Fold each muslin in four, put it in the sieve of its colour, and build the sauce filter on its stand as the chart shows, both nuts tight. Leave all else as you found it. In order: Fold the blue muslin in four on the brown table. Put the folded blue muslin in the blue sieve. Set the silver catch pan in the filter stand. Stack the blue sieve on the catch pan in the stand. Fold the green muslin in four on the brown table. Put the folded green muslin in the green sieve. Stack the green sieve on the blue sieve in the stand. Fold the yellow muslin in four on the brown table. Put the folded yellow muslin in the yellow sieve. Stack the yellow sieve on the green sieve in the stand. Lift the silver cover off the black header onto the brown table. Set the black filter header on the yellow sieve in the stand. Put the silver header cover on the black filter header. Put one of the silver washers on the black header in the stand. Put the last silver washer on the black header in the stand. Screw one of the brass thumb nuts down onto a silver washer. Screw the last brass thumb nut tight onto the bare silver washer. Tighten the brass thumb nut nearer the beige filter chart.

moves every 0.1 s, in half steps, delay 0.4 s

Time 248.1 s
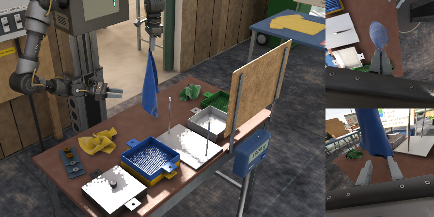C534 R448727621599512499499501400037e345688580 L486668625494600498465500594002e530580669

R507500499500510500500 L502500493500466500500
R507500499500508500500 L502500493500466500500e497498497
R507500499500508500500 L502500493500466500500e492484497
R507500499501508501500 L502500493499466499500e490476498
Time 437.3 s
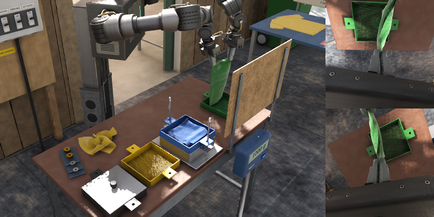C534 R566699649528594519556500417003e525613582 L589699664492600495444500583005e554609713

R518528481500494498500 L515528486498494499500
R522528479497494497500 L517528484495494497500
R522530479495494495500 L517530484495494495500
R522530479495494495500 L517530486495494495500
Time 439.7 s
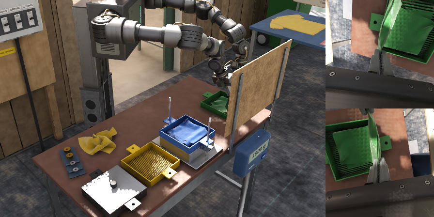C534 R587731628541591507568474431003e527634581 L607731647511596475432526569005e555640703

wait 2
R495502503502500501500 L493504506
R488508509 L488508509502500501500
R481514515505500503500 L481514517505500505500
R474520520505498505500 L476520520508500506500
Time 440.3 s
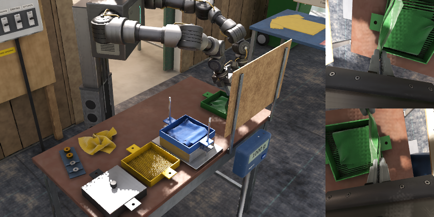C534 R587731628541591507568474431003e527635582 L607731647511596475432526569005e555640703

R474522522505500505500 L473524525
R475524524505500505500 L473524525505500503500
R475522526 L475522526503500503500
R475524524503498503500 L475524524503500503500
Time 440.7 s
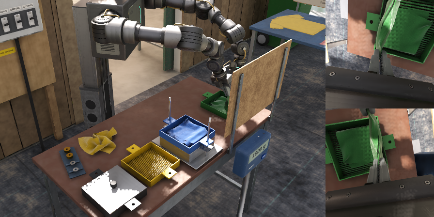C534 R585733630540591509568477431003e527636581 L605733649510597477432523569005e555640704

R476524522e503512512 L476526522
R478526521502500501500 L478526520502500501500e504506518
R478528521503502503500 L480526519503500503500
R480528521 L482526519503500503500
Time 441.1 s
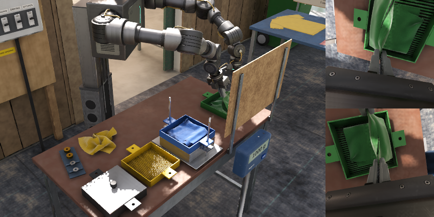C534 R580738635537592512569481430003e527639582 L600738654507598480431519570005e556641708

R479534517503502503500 L481534517503502503500
R483532516 L485532516
R485532516502502501500 L487534515502502501500
R485534514 L487534513
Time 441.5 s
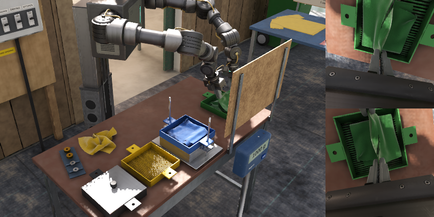C534 R576743639535593513569484430003e527642584 L595743658506598482431517570005e557643712

R486536511 L486536511
R488536509 L488536511
R492530508 L494530508
R495522505 L495522505
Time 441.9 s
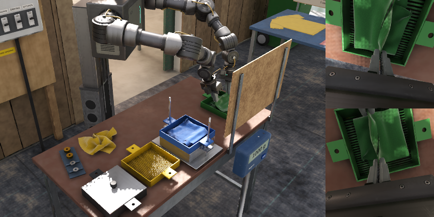C534 R572750642534593514569486429003e527648586 L592750661504599484432515571005e557647714

L496512501
hold
R500502498
R500502498500500502500
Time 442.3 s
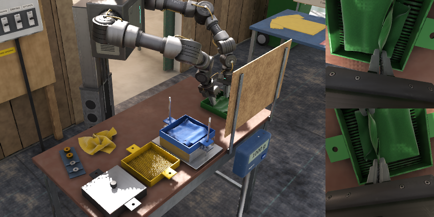C534 R570756644534593514569486429003e526654588 L590756663504599484432514571005e556651715

hold
R500502500
hold
R500502502500500500511 L502500500500500502510
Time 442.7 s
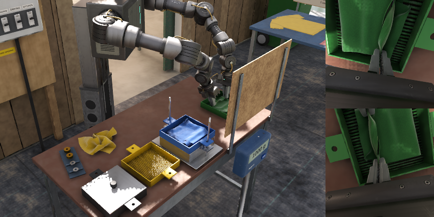C534 R570757644534593514569486429003e526655588 L590757663504599484432515572005e556653715

L502500501500500502509
hold
hold
hold
hold
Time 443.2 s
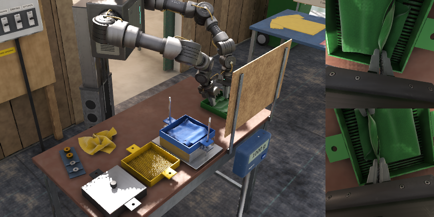C534 R570757644534593514569486429003e526655588 L590757663504599484432514572005e556653714

R497496503 L496498501
R493494506 L495498503500500500503
R490494511500500500503 L490498509
R487494513 L487496513
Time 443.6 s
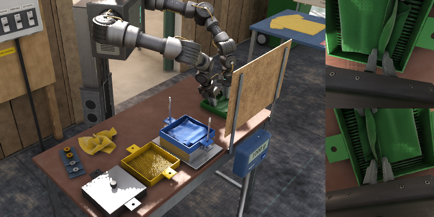C534 R570757644534593514569486428014e526655589 L590758663503599484432514572014e556653714

R487492515 L485492514
R489488513 L489490513500500500497
R492486508e503486505 L492486508
R493482504e505480503 L495482505
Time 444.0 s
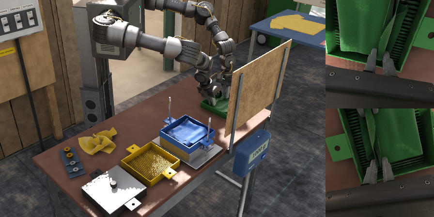C534 R569756645534593514569486429016e526655589 L589757664503599484432514572017e556652716

R495478503 L497476503500500500492
R497478503 L497476503
R500476502 L498474500500500500505
R500480500 L498478500
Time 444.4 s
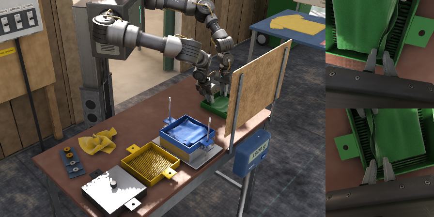C534 R567754648534593514568486428017e527653590 L587755667503599484432514572014e557650720

R498478500 L500478500
R498478500 L500478500
R500476500 L500478500
R500480500 L498480500
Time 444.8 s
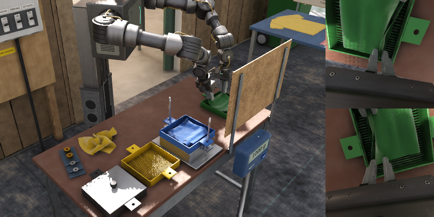C534 R566750648534593514569486428017e527650589 L586750667503599484432514572011e558647722

R500482500 L500482500e502482500
R500486500 L500486498
L500492498
L498498500
